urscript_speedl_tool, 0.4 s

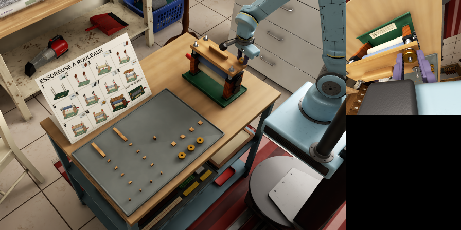R 284 960 1075, 0 100 0, 55 0 -84, 26. Base. Camera 1168, 0 78 62, 100 0 0

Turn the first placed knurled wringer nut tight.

speedl(in_tool([0.005, 0.000, 0.000, 0.00, 0.00, 0.33]), a=5)
rq_move(255)
set_base([0.000, 0.000, 0.000])
